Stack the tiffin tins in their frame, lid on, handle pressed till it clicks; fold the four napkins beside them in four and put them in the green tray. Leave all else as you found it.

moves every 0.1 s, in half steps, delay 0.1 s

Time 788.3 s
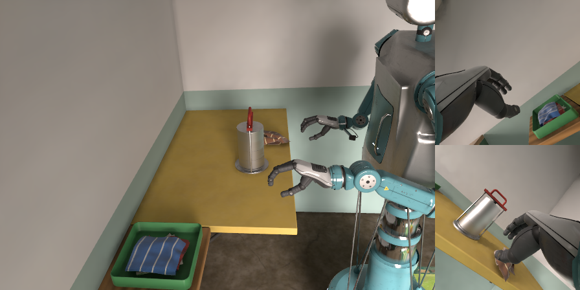C528 R586686613426566513435425512041t515519624i521575625m504575625e674617630 L529643459421562506561579495040t515481624i521426625m504425625e649656441

R502540562502508508500t500497500i500502500m500502500
R499542561502508508500t500498500i500502500m500502500
R498542559502508508500t500498500i500502500m500502500
R495542559502506508500t500498500i500502500m500502500
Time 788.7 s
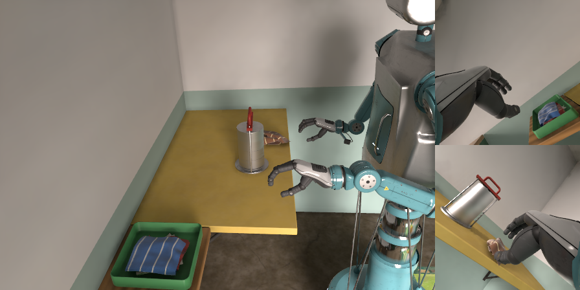C528 R586695627423561518441421514046t515516624i521577625m504577625e673623626 L529643459421562506561579495040t515481624i521426625m504425625e649656441

R496544556502506508500i500502500m500502500
R494536545501506506500
R497526530502504503500
R499514517
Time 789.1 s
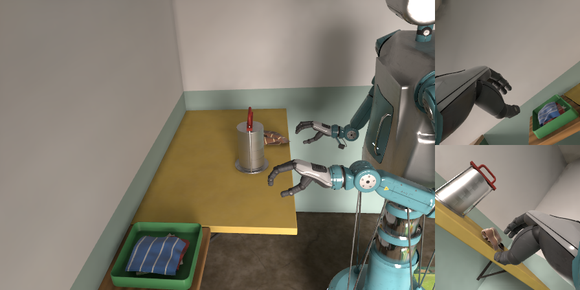C528 R585703637420556521446417515049t515515624i521579625m504579625e668633621 L529643459421562506561579495040t515481624i521426625m504425625e649656441

hold
hold
hold
R493504504502502503500t500498500i500502500m500502500
R483510507502500508500t500497500
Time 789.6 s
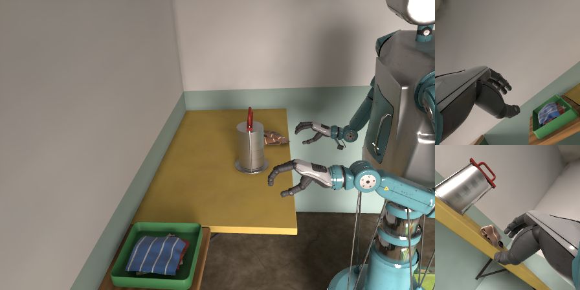C528 R585704639420556522446417515049t515515624i521579625m504579625e667635620 L529643459421562506561579495040t515481624i521426625m504425625e649656441

R476516510502500511500t500497500i500503500m500502500
R469516511503500510500
R467510510501500506500m500501500
R467506510500500504500t501500500i500499500m500499500
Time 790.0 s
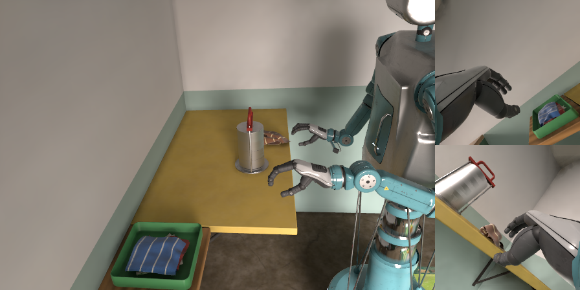C528 R580706641417550523452413513054t515512624i521582625m504581625e660641615 L529643459421562506561579495040t515481624i521426625m504425625e649656441

R471502510i500499500m500499500
R476500507t500503500i500497500m500497500
R481496504i500498500m500499500
R486494504t500508500i500496500m500498500
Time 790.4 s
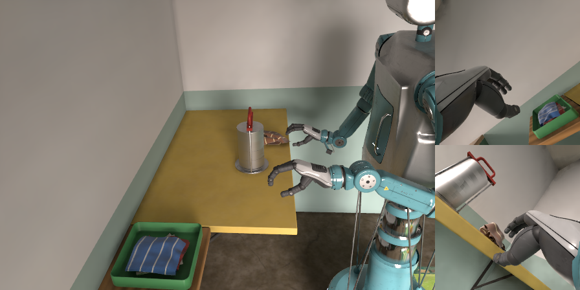C528 R573707643416548523454412513053t515512624i521581625m504581625e654644614 L529643459421562506561579495040t515481624i521426625m504425625e649656441

R492490502t500504500i500496500m500497500
R497486499t500503500i500497500m500498500
R500484500m500498500
R498486501t500504500i500495500m500495500
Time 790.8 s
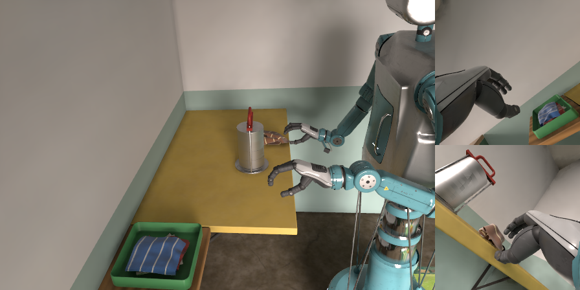C528 R571705643416548523454412513044t515518624i521577625m504578625e654643615 L529643459421562506561579495040t515481624i521426625m504425625e649656441

R493490500
R491492501t500504500m500495500
R488496500t500504500i500495500m500495500
R484500500t500506500m500495500
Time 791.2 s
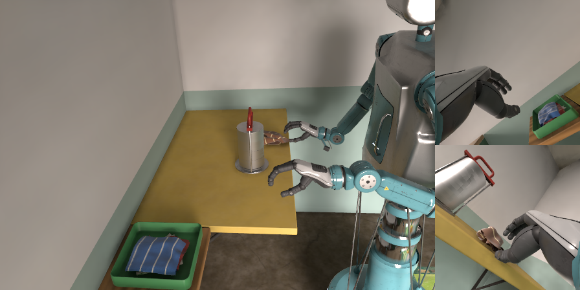C528 R571703643416549524453413513039t515519625i521572625m504573625e656641617 L529643459421562506561579495040t515481624i521426625m504425625e649656441

R482502501i500496500m500495500
R482502501t501509500i500495500m500495500
R482506501t501513499m500495500
R485510502t502515499i500493500m500495500
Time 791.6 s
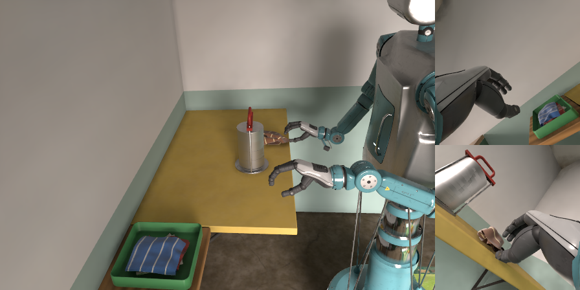C528 R571703642417550523452413513033t513519625i521567625m504567625e656641617 L530643459421561506561579495040t515481624i521426625m504425625e649656441

R485510502t502512500i500495500m500495500
R483508503t502500500i500495500m500495500
R483506503i500495500m500495500
R483508503i500495500m500495500
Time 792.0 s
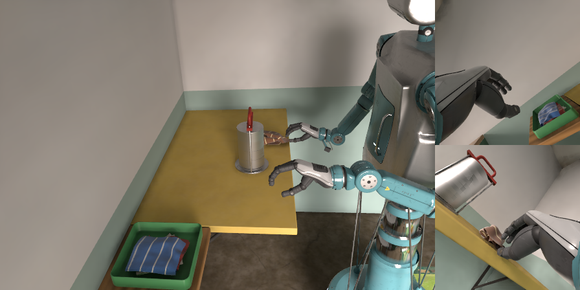C528 R572705642417550523452414513019t513527625i521561625m504561625e656642616 L530643459421561506561579495040t515481624i521426625m504425625e649656441

Ri500495500m500495500
Ri500495500m500495500
Ri500495500m500495500
Ri500494500m500495500
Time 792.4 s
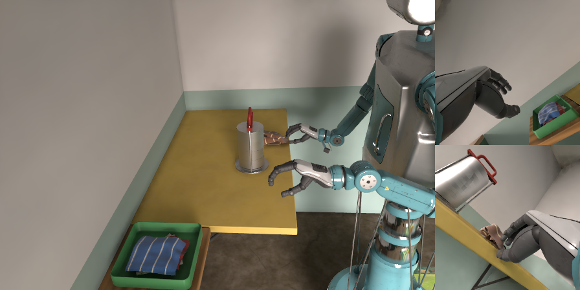C528 R571706642416550523452413513018t512522625i521555626m504555625e654643615 L530643459421561506561579495040t515481624i521426625m504425625e649656441

Ri500494499m500495500
Ri500494499m500495500
Rt503509499i500497499m500499499
Rt503515498i499495498m500498498
